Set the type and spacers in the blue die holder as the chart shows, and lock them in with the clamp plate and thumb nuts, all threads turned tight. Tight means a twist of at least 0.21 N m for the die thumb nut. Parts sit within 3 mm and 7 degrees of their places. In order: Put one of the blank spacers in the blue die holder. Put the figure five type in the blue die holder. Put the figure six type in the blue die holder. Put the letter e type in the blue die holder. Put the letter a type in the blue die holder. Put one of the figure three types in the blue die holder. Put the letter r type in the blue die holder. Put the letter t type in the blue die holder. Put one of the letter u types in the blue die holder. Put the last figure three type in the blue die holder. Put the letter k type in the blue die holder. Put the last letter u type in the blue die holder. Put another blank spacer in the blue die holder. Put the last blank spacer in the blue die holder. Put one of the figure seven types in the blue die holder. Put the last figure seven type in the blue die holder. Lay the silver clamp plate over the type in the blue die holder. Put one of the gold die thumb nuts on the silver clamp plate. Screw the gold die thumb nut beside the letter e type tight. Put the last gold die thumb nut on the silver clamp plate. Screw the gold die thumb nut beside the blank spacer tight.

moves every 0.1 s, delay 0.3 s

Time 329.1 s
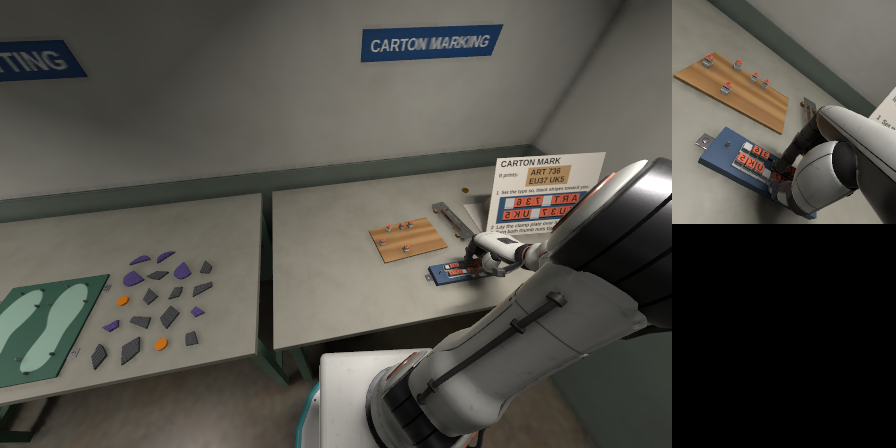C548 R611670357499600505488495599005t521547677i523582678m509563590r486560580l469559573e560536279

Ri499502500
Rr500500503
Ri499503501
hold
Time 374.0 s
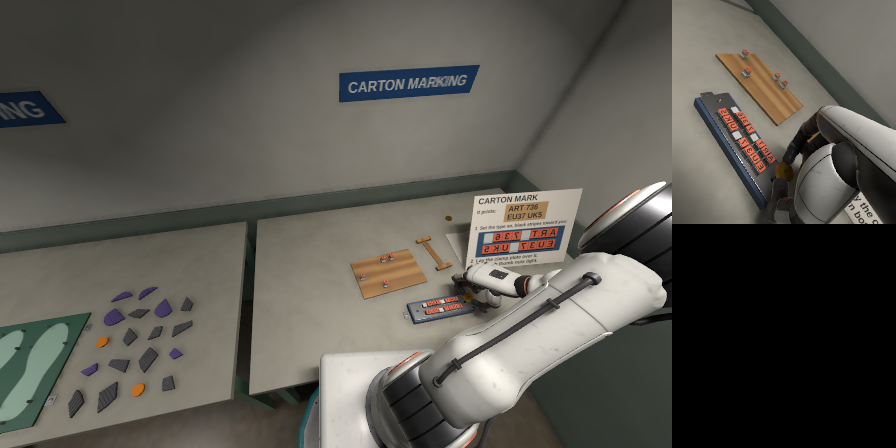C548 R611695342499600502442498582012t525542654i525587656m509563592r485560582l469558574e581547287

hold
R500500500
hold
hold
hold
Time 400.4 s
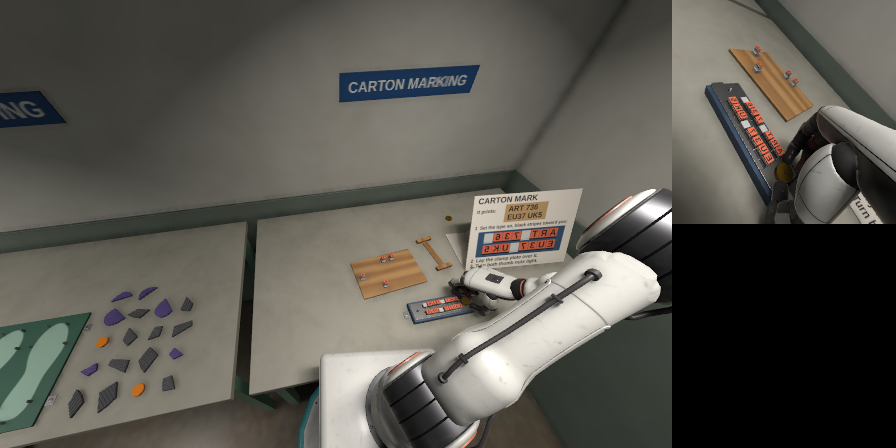C548 R611702342498600501436498577013t524540655i525587657m509562605r486557594l470555585e587553290

Rt503519492i504481490m500500496r500500496l501501496
R499499499500501500500t503519493m500500496r500500496
R500499499500507500500m500500496r500501496l500501497
R499499499500514500500m500500496r500501496l500501497
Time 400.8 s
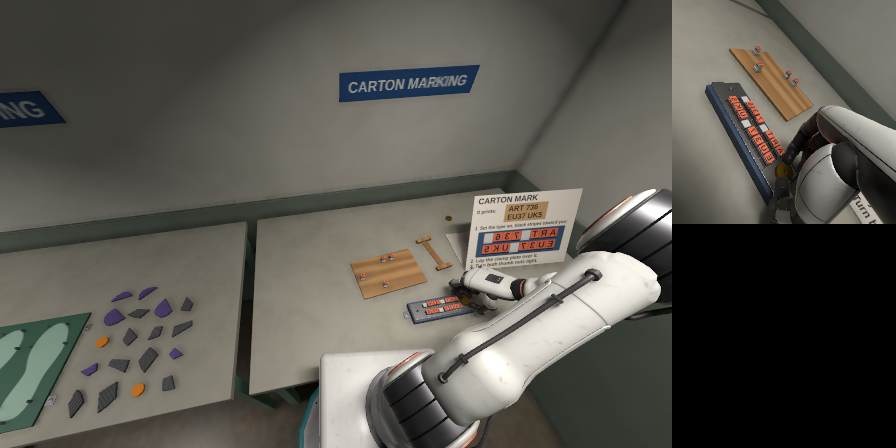C548 R612702342498600501436498577009t524544653i525586656m509562600r486557589l470556580e587553290

R499499499500517500500m500500496r500501496l500501497
R499499499501518500500m500500496r500501496l500501497
R500499500501518499500m500501496l500501497
R500499500500518499500r499502498l500501498
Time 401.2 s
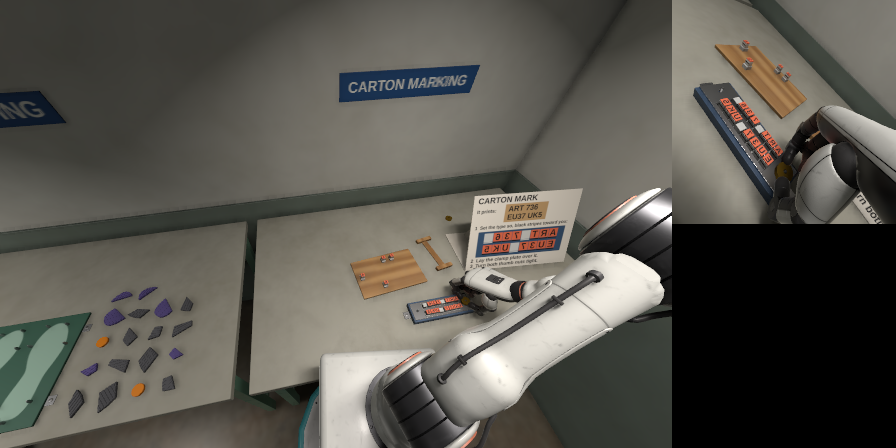C548 R612702342498600501447498585009t523544654i527586656m509562594r486557584l470557576e586551289

R500499500500518499500
R500499500501518500500
R500499499501518500500m500501499r500502499l500501499
R500499500500518499500
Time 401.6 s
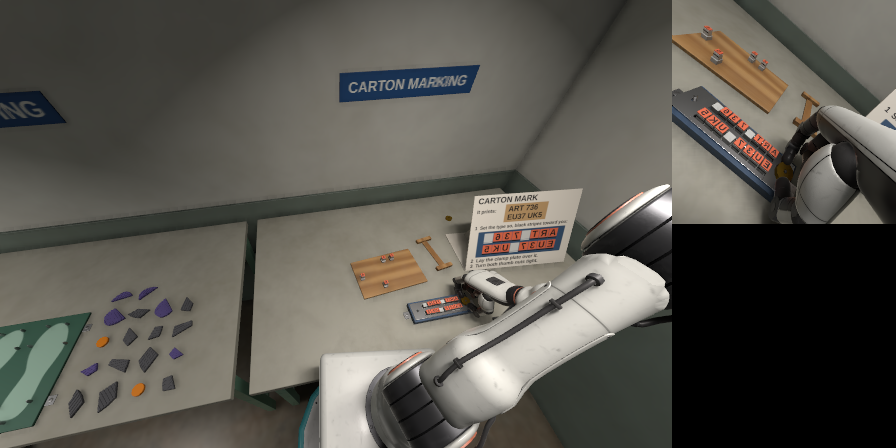C547 R612702342499600501475499597009t522544654i527586656m509563590r486559580l469559573e582547286

R500499500500518499500
R500499500501518499500
R500499499501518499500t507519492
R500499499500517499500
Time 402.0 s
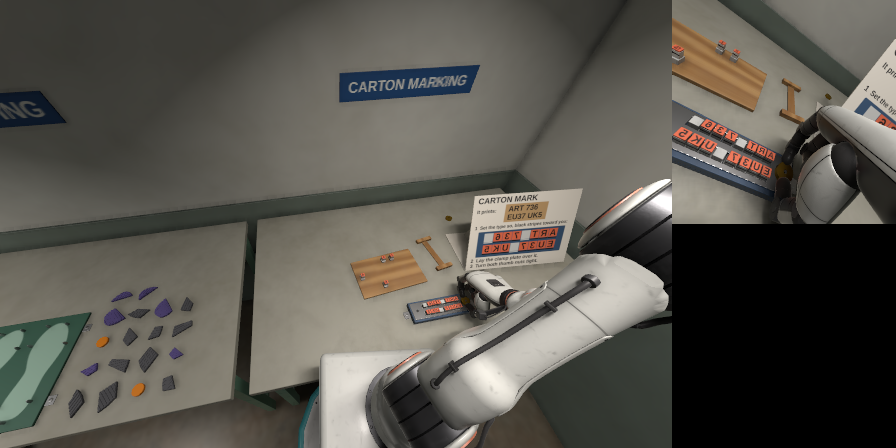C547 R612702341499600501499499600010t521544654i527586656m509564589r486561580l469560572e579545285

R500499499500512499500
hold
R500499500500501500500
hold
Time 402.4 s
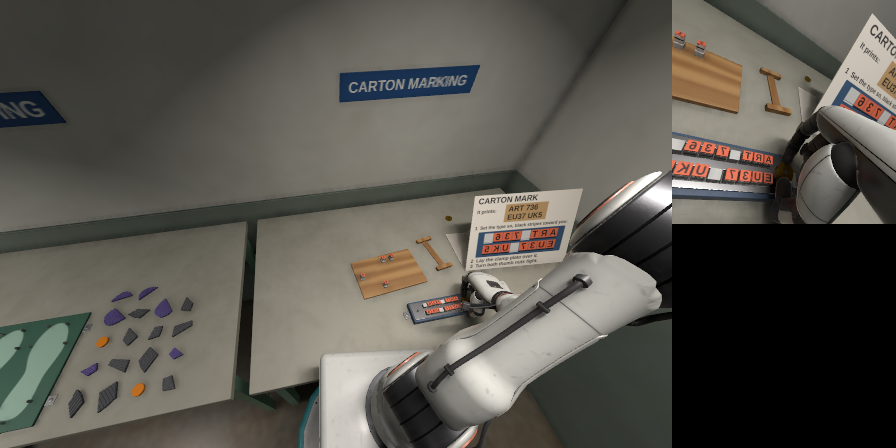C548 R612702341500600502525498597010t520544654i527586656m509564589r486561580l469560572e574543285

Rt509519492
Rt509518493i502483491
Rt509514495i501486494r499501499
Rt507510497i501490496
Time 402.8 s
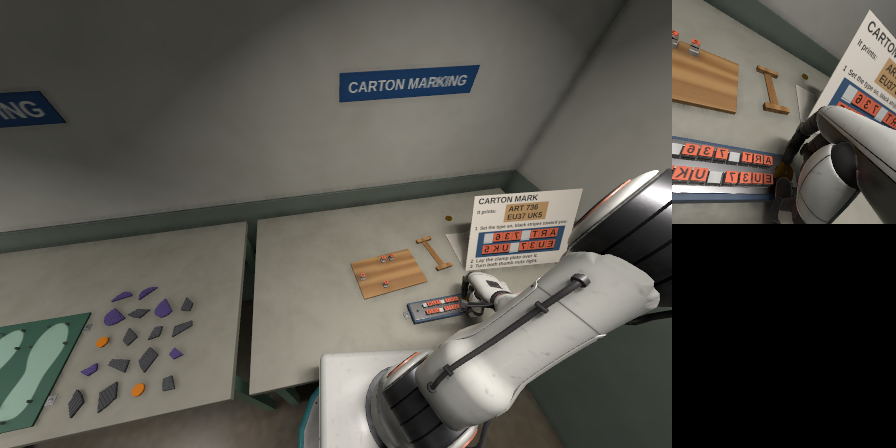C547 R612702341500600501525499597010t521544654i527586656m509564589r486561580l469560572e574543285

Rt502504499i499496499r500500499
Rt499500500i500500499r501499500
Rt499499499i500501499
R500500499t500499499i500501499
Rt501498500i500502500
Rt501495500i500505500m500499502r500500502l500499501
Rt502494501i498507500m500499508r499499502l501497504
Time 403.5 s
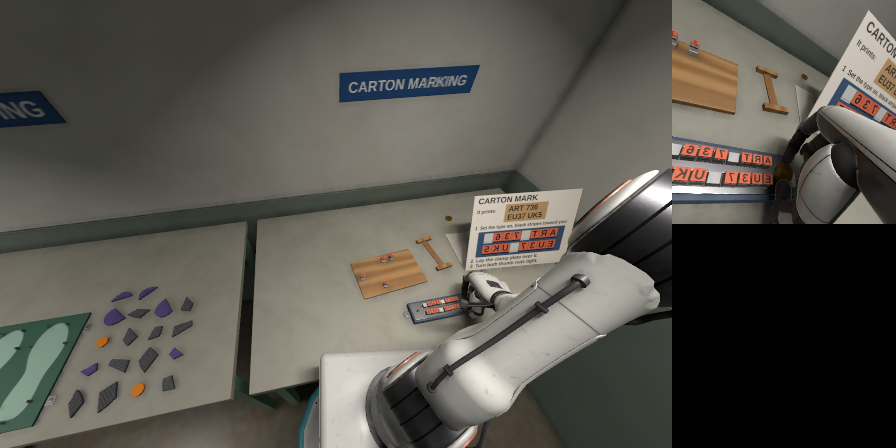C547 R612701341500600502525499597013t520542654i527588657m509564589r486560579l469560572e574543285

Rt502497501m500499508r499498508l501497508
Rt503501501i498502500m500500509r499498506l501498505
Rt502502500m500500508r500499504l501499508
R500497500501493500500m500499507r500497505
R500494500501485499500m500499505l501499505
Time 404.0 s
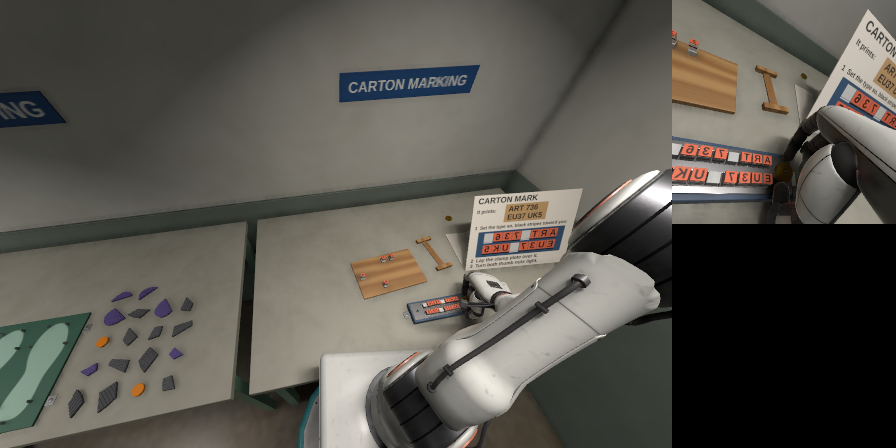C547 R612702341500600502526498597021t522536655i525595657m509563596r486559583l469557575e574543285

R500495500500479499500r500499504
R499498500500475500500r500501502
R499500500500473501500r500501502l500500501
R500501500500472501500r500501502
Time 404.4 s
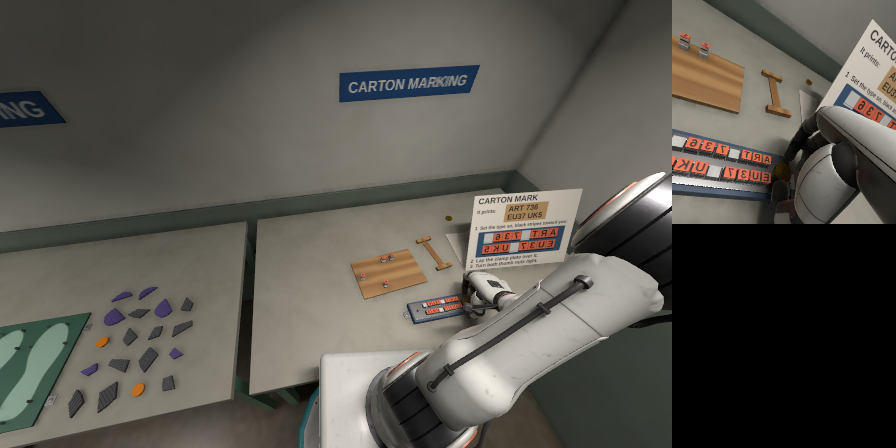C547 R612700341501600503515497599019t524538655i524595657m509562604r486556590l470555583e575543284

R500500500499467501500
R499500500499463501500
R499500499499468501500
R500500499499482501500
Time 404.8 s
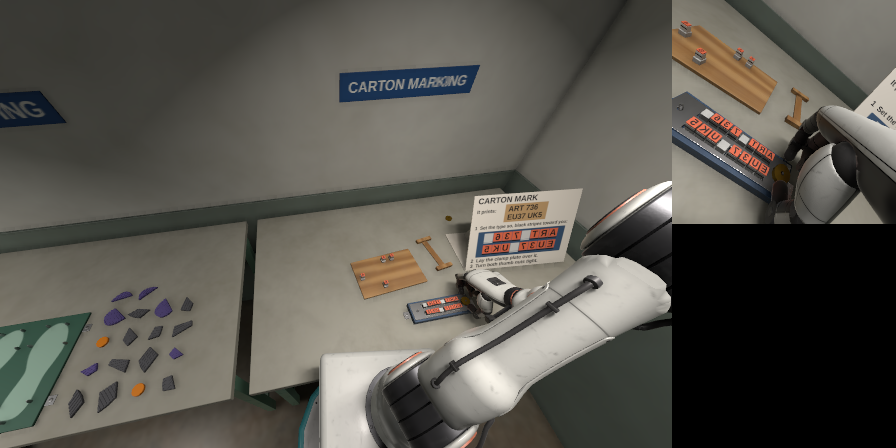C547 R612700342501600503475497597019t524539655i524595657m509562605r486556593l469555585e580546285

R500500499
hold
hold
R499500500
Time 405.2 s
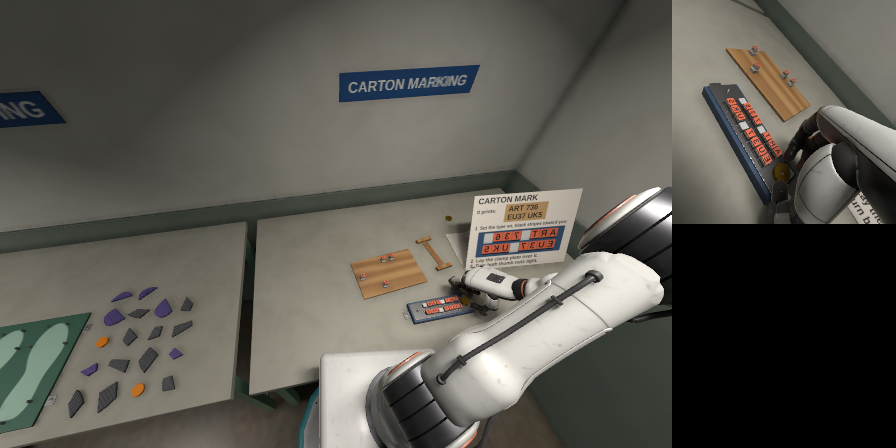C548 R612700342500600502436498577019t524539655i524595657m509562605r486557594l469555585e586551289

R498503500
R498505500
hold
R499500500
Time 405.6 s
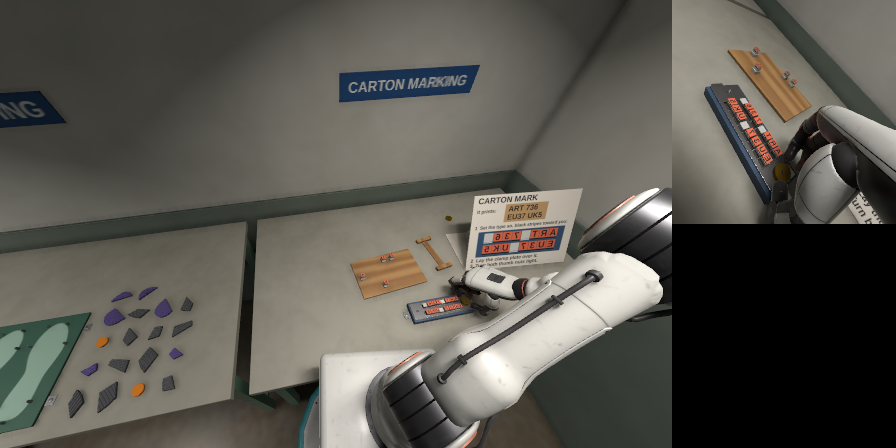C548 R612700342499600502436498577019t524539655i524595657m509562605r486557594l469555585e586552289

hold
R499500500t500505500i500495500
hold
Ri500495500
Rt500498500i500495500
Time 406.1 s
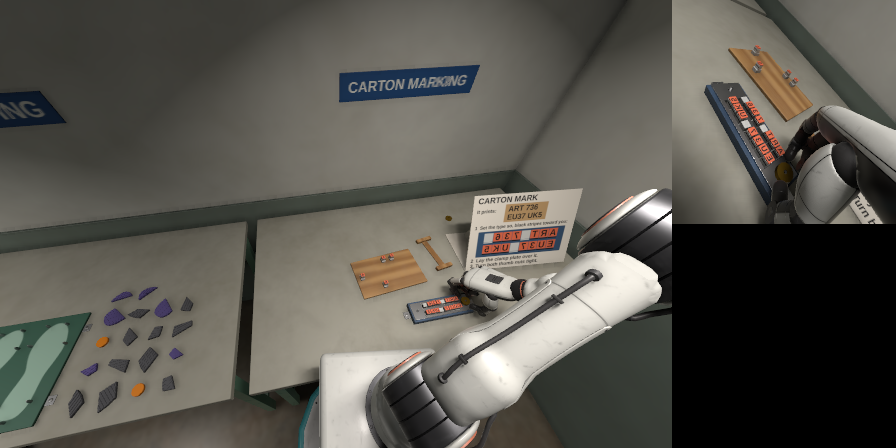C548 R611702342499600502436498577019t524539655i524595657m509562605r486557594l469555585e587552290

R499499500499500500500i500495500
Ri500495500
R499500500500499500500t501505498i501496498l501500499
Rt502513495i502490494m500500496r500501496l501501497
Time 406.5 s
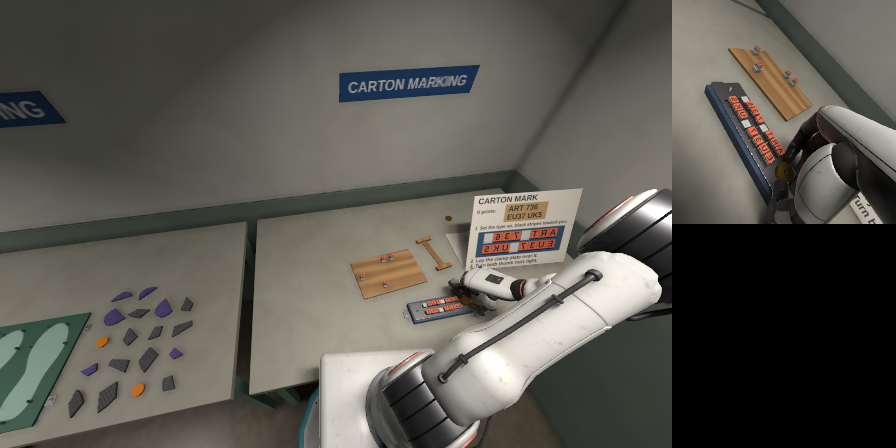C547 R611702342499600502436498577014t524541655i525589657m509562605r486557594l469555585e587552290

R500500499t502520493i503484491m500499495r500500496l501501496
Rt502519493i503483491r500500496l501501496
Rt502519493i503482491m500500495r500500496l501501496
Rt503519493m500500495r500500496
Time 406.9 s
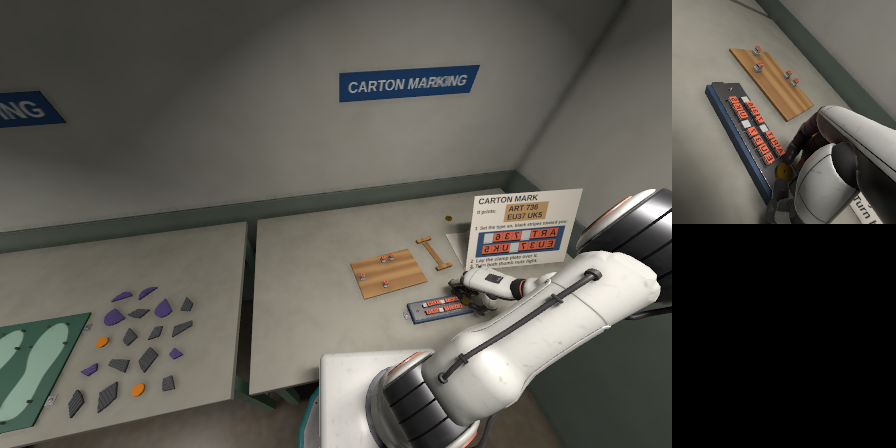C548 R611702342498600501436498576010t524543654i525586656m509561602r486557591l470556582e587553290

R499499500500505500500r500501496l500501497
R500499500500513500500m500500496r500501496l500501497
R500499500500517500500t503519492m500500496r500501496l500501497
R500499500501518500500
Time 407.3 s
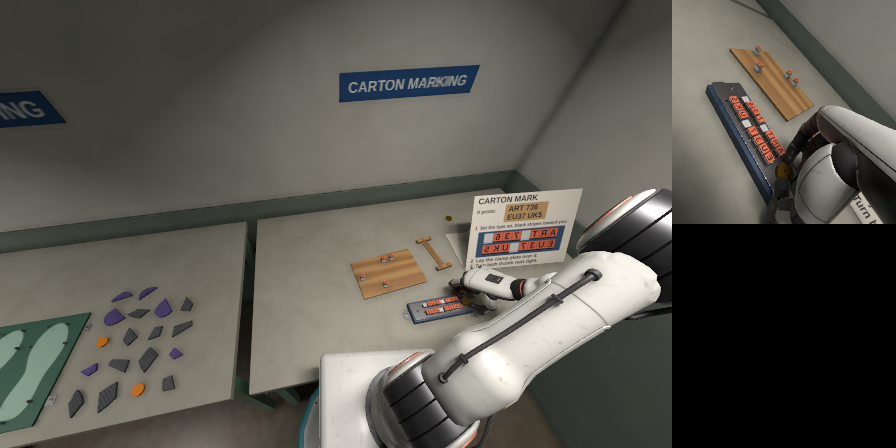C548 R611702342498600501436498577009t524543654i525586656m509561597r486557587l470557578e587553290

R500499500501518499500m500501497r499501497l500501497
R501499500500519499500
R501499501500519500500
R503499501501518499500m500502498r500502498l500501499
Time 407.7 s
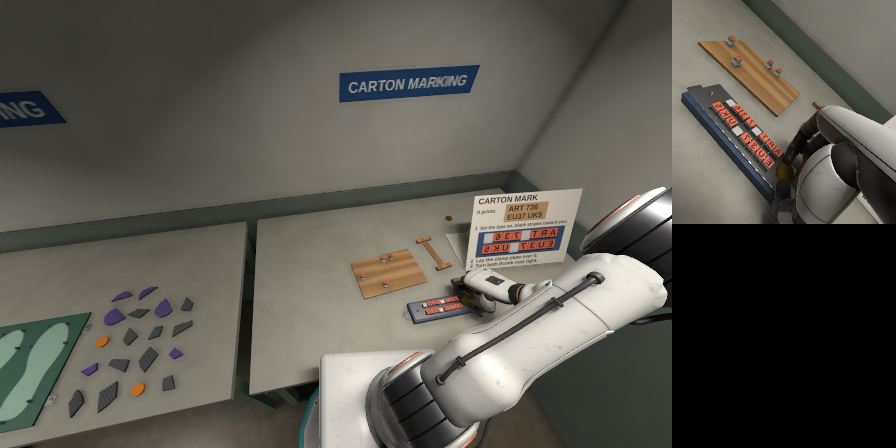C547 R611702342498600502457498590010t520543654i525586656m509561592r486558582l470558575e585550288

R504498501501518499500
R505498501501519499500
R506498501501519499500
R506498501500519500500
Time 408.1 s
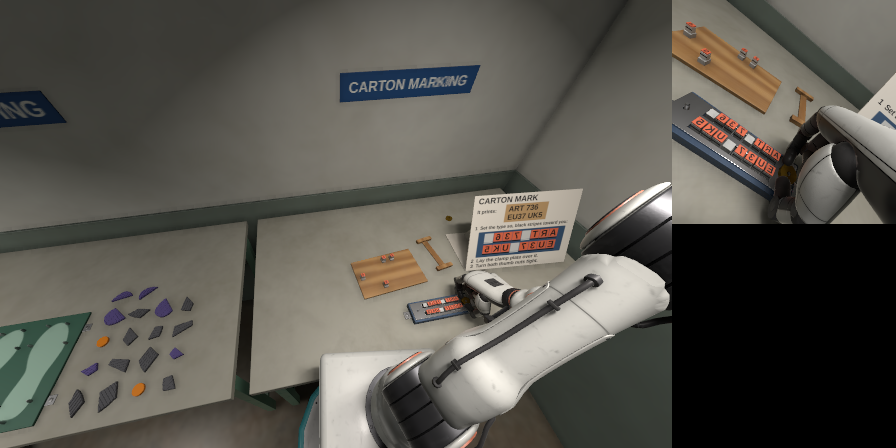C547 R611702341499600502483498599008t523545653i525585656m509563590r486560580l469560573e581547286

R500500500500494500500
hold
hold
R502499500t504516494r499501500
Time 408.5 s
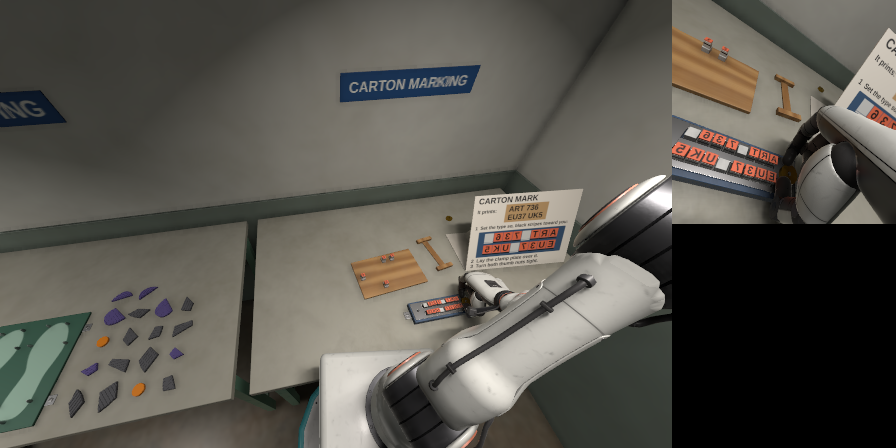C548 R611702341500600501505499600008t522545653i525585656m509564589r486560579l469560572e577544285

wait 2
Rt504514495i503486493
Rt503509497i502491496
Rt501503499i501497499
Rt499500500i499500500
Rt499499500i499501500
Rt499498500i499501500
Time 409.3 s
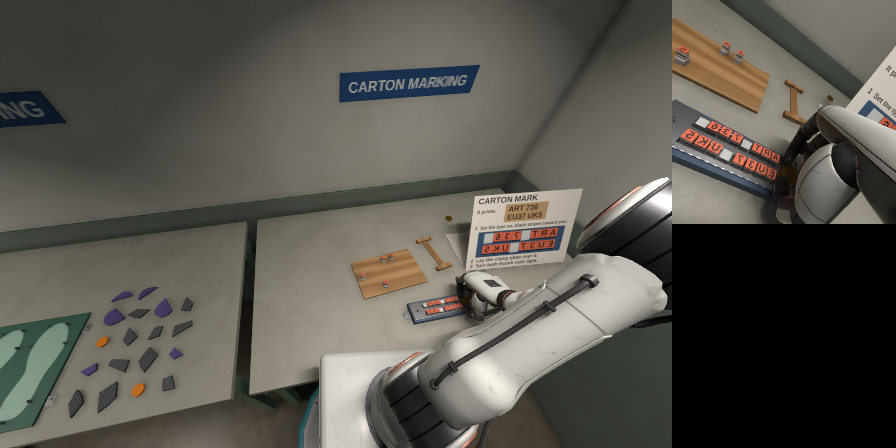C547 R610702341500600501494499600008t524545653i526584656m509564589r485561580l469560573e578545285

Ri500502499
Rt500494500i499507499m500499502r500499502l500499502
Rt500493501i499509500m500499508r500500505l500500504
Rt501494501i499509500m500497511r500498505l501498505
Rt501500501i500503501m500498510r500498509l502497508
R500499500500498500500i500499501m499500508r500498508l502496505
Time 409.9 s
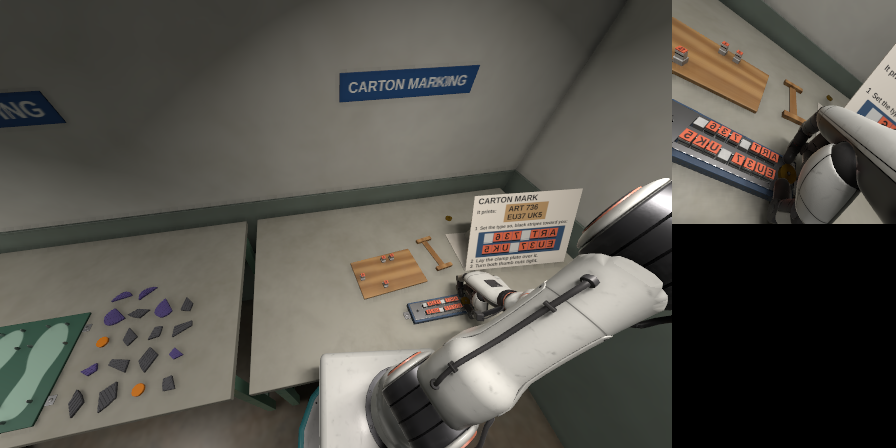C548 R611702341500600502495498600016t523540653i525591655m509563590r485560581l468559574e578545285

R503497500500492500500r500499507l500499503
R506494501501485500500i500499500m500501503r500500503l500500503
R504495501501477500500m500500502r500499502
R501498500500473500500
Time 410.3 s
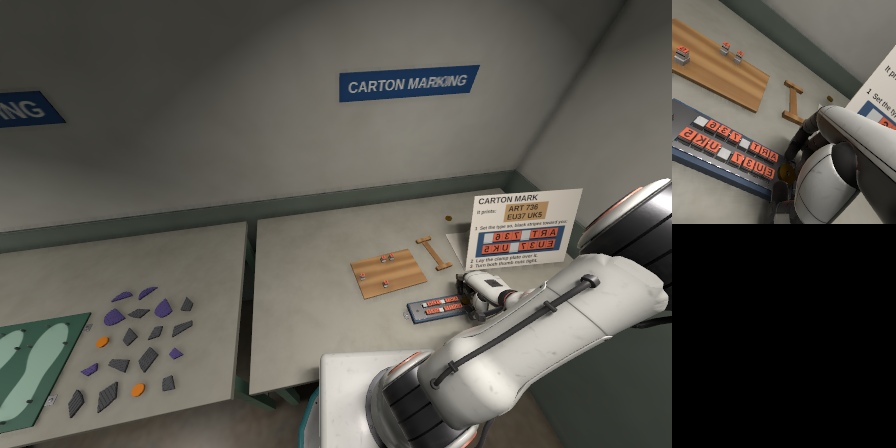C547 R611702341499600502492498600019t524538654i524595657m509561603r486558591l470556582e579545285

R500500499499482500500l501499501
hold
hold
hold
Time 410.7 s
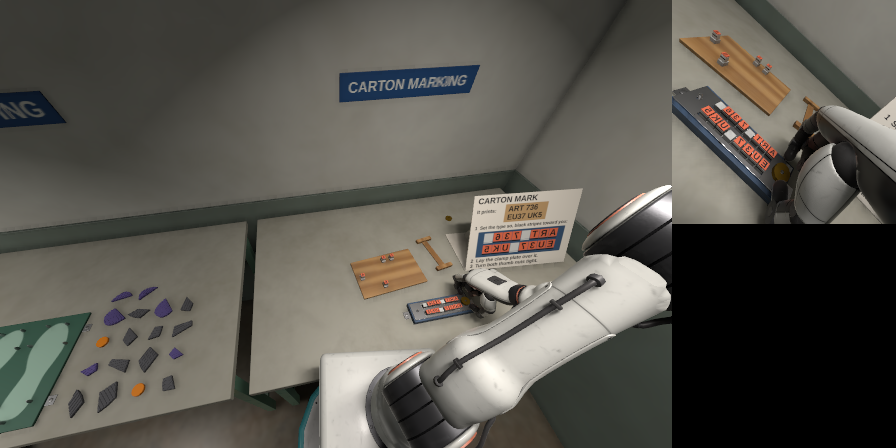C548 R612700342500600503460497592019t524539654i524595656m509562605r486557593l469556584e583548286

hold
hold
R499499500
R499499501
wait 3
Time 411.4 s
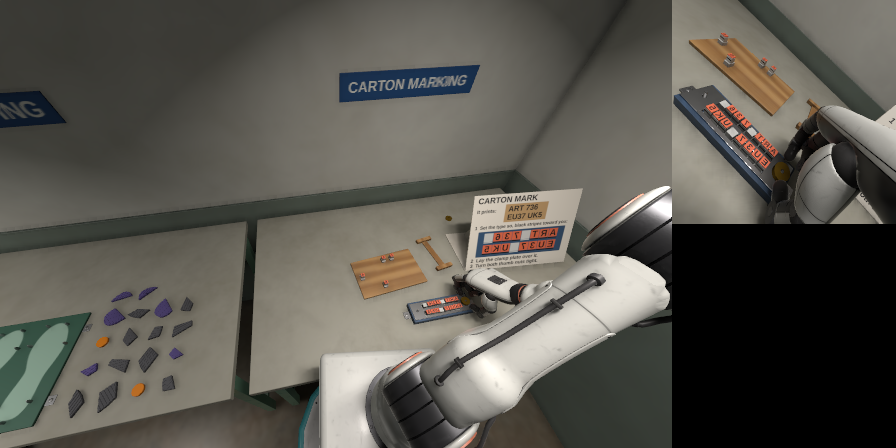C548 R612700342499600502458498591019t524539654i524595656m509562605r486557594l470555584e583549287

R498501499
R498503499500499500500
R498504499
R498502499
hold
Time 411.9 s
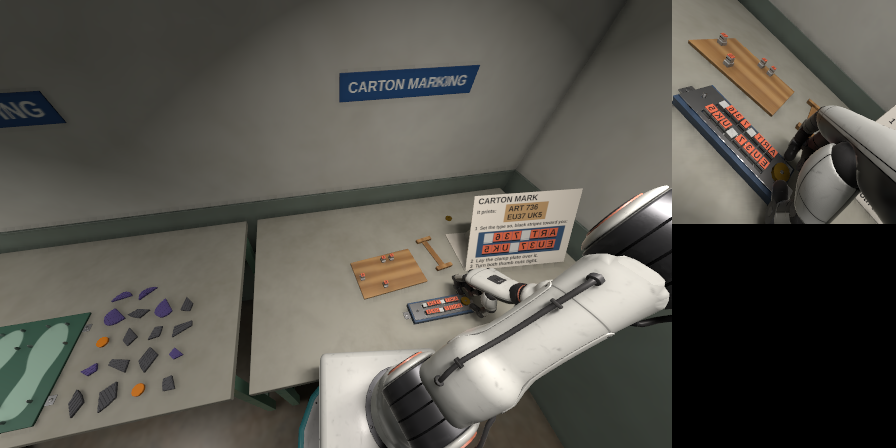C548 R612700342499600502458498591019t524539654i524595656m509562605r486557594l470555584e584549287

hold
Rt500501500i500498500
Rt500504500i500495500
hold
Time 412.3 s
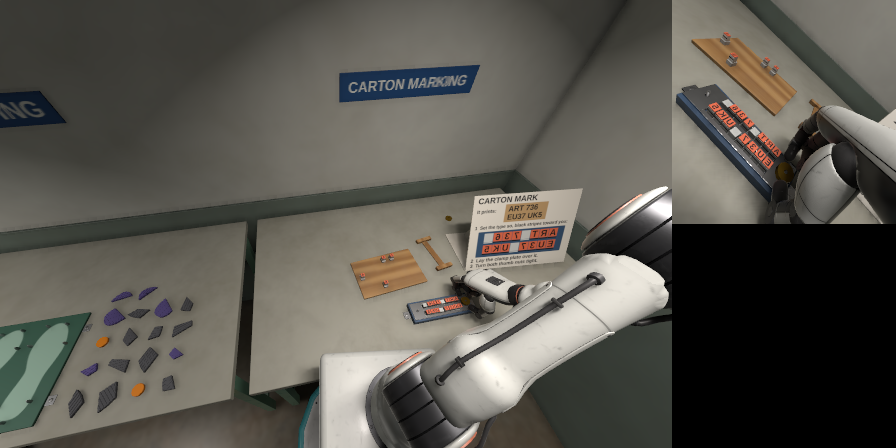C548 R612702342499600502457498590019t524539654i524595656m509562605r486557594l470555584e584549287

Rt500504500i500495500
Rt500498500i501495500
Ri501495500
Rt500499500i500499500
Rt501506498i501495497m500500498r500501499l500501499
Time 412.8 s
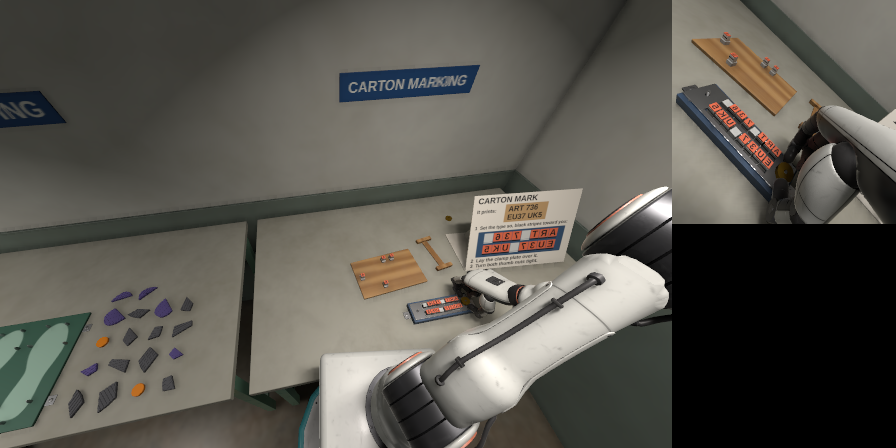C547 R612702342499600502457498590014t524542655i524591657m509562605r486557594l470555584e584549287

Rt501512496i501490494m500499495r500500496l501501496
Rt501509497i501492496
Rt501508498i501491497m500500495r500500496l501501496
Rm500500495r500500496l501501496
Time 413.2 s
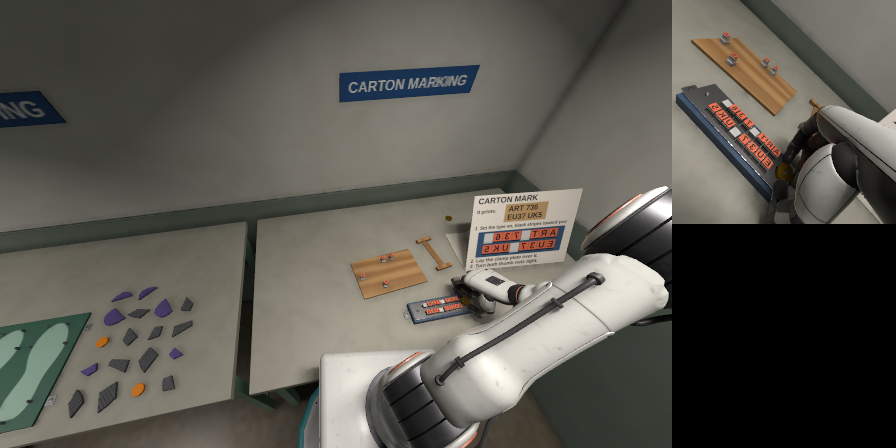C548 R612702342499600502457498590013t524541654i525588657m509562605r486557593l470555584e584549287

Rr500501496
R500500500500506500500t501509497i502490496m500500496r500501496l500501497
R500500500500514500500t501510497m500500496r500501496l500501497
R500499499500518500500t501511496i502489495m500500496r500501496l500501497
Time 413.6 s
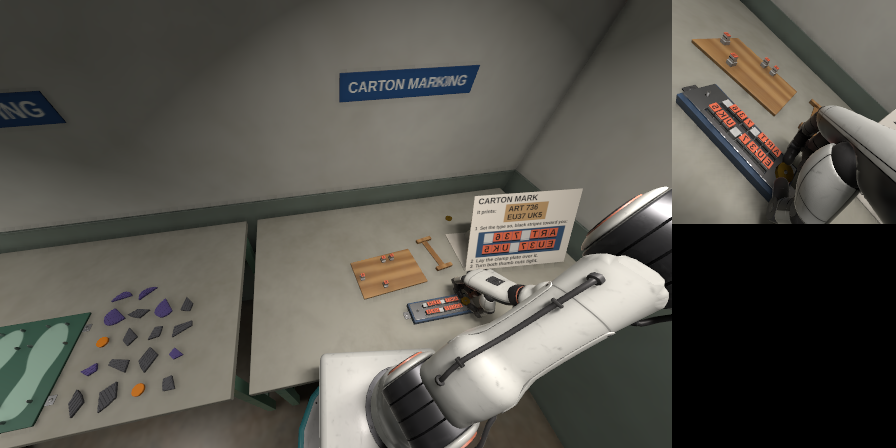C548 R612702342499600502457498590011t524543654i525587657m509561598r486557588l470557579e584549287

R500500499500518500500m500501496r500501496l500501497
R501500500501518499500t503512496i502488495l500501497
R502499500501519499500t502513495i502486493m500502498r499502498
R503499500500518499500t502515495i502485493m500502498
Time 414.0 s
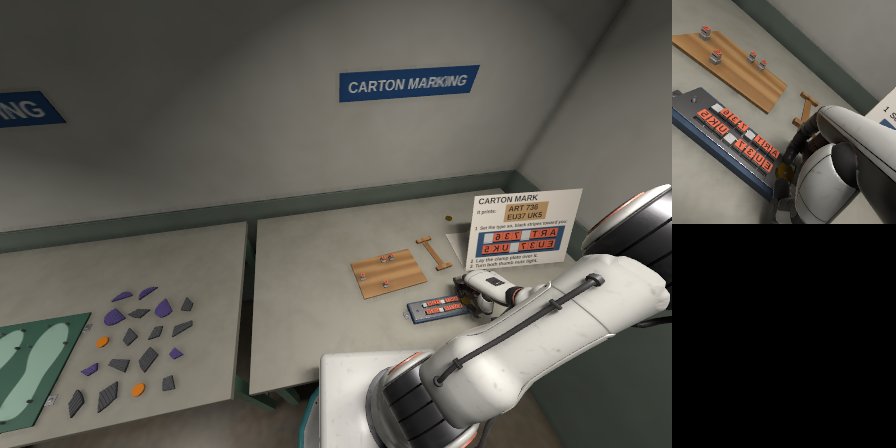C547 R612702341499600502473498596010t523543654i526587657m509561593r486558583l469558575e582548286

R503499500500518499500t503516493i502483491r499502499
R504499499501519499500t504518493i503482491r500502499
R505499499501519500500
R500500500500497500500
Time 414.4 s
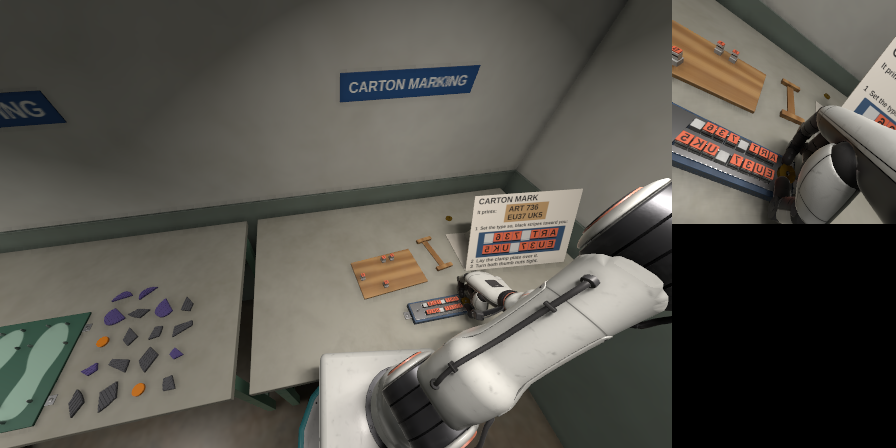C547 R611702341499600502500498600009t523545653i526586656m509563590r486560580l469559572e578545285

hold
R499500499500496500500
hold
hold
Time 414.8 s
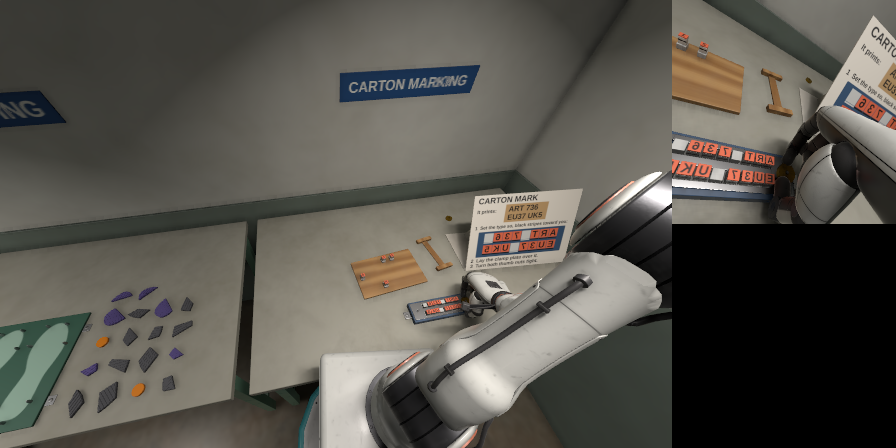C547 R611702341500600502516498599010t523544654i525586656m509564589r486561580l469559572e576543285

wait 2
Rt502512496i502487494
Rt501504498i501495498
Rt500499500i500501500
Rt500499500
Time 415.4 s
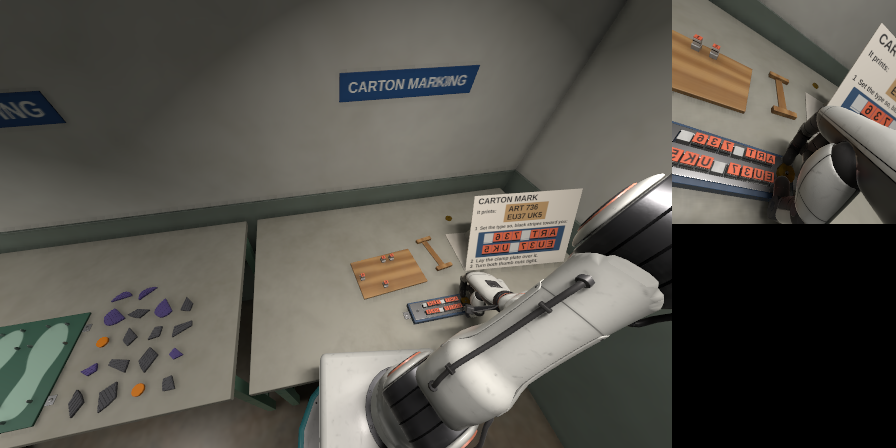C548 R611702341500600502512498599011t524544654i525587657m509564589r486561580l469559572e576544285

Rt500498500i500501500
Rt500498500i500501500
Rt500494501i499506499m500499503r500499502l500499502
R499500500i499507499m500499508r500500505
Rt500497501i499507500m500497511r500498505l501497507
Rt501500500i500502500m500498510r500497509l501498505
Rt501501500i500499500m500500508l502497505
Rm500501505r500501505l501499506
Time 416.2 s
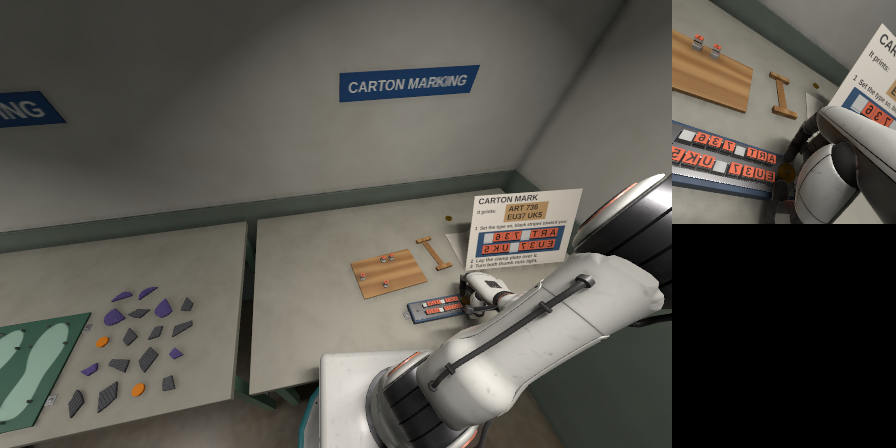C547 R611702341500600502512498599019t523538654i524594656m509563592r486560582l469558574e576544285

Rm500501503r500500503
Rr500500503
Rm500500501l500500502
R499498500t500497500i500502500r500499502
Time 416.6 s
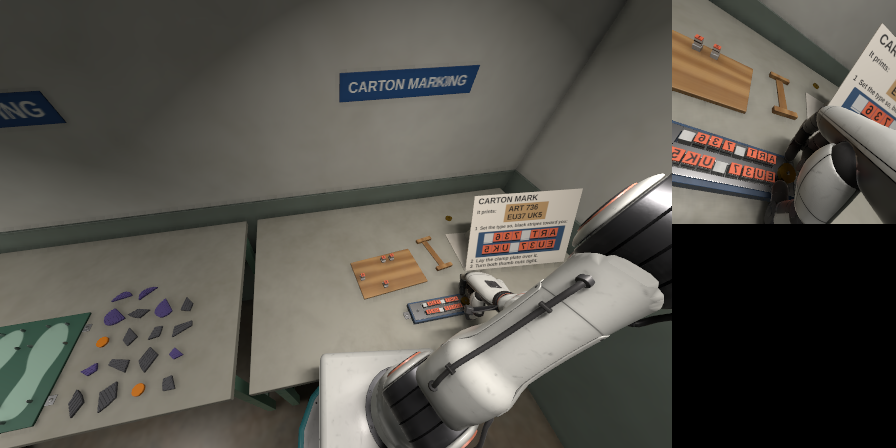C547 R611702341500600502512498599019t524538655i524595656m509562604r486558590l470555581e576544285

R499493500
R499486500
R500478500
R499471501
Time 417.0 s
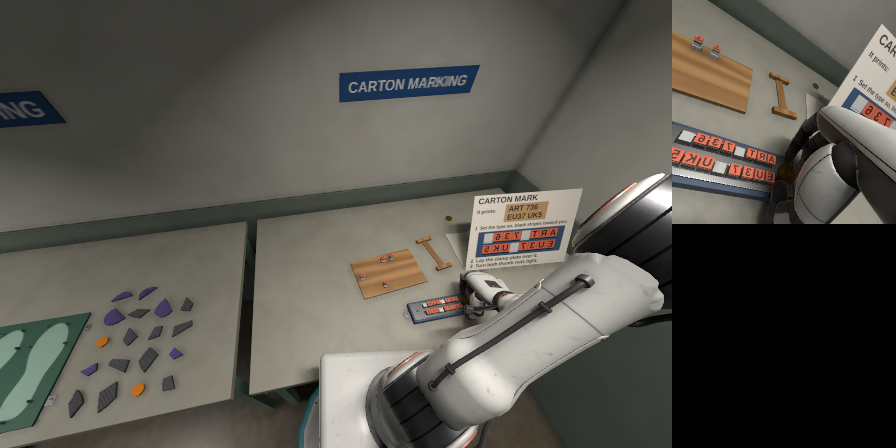C548 R611701341500600502512498599021t524537655i524596656m509562605r486557594l470555585e576544285

R497464513499503501500
R494459526499506501500
R490460533499507502500
R487462535499507502500
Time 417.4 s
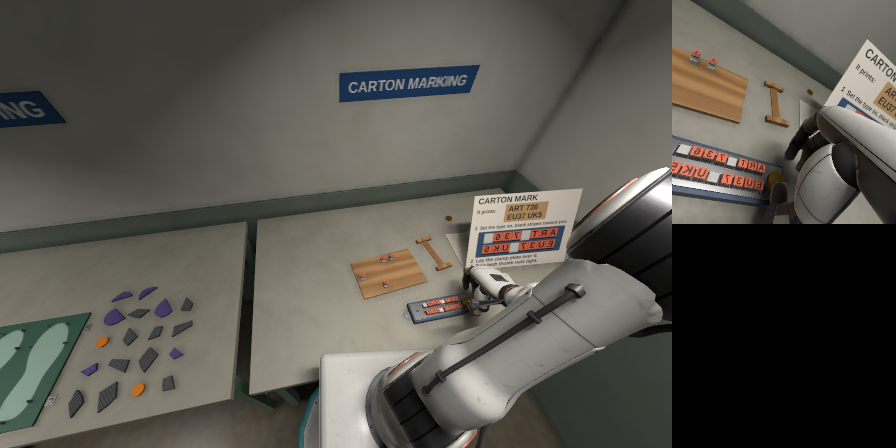C547 R610691342500600502513498599023t524535655i524597656m509562605r486557594l470555585e568539281

R487467536500507502500
R487470537500507502500
R487475536500507502500
R487480535501507502500
